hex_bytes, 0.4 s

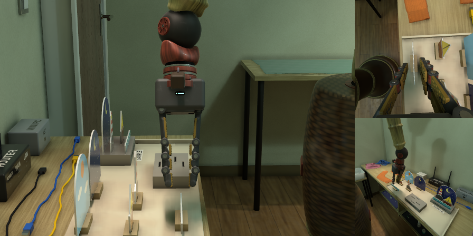R 4 358 925, 0 93 -37, -100 0 0, 30. Camera 1208, 0 26 97, 100 0 0

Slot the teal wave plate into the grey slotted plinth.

7887F69BE8267FD7EFC64
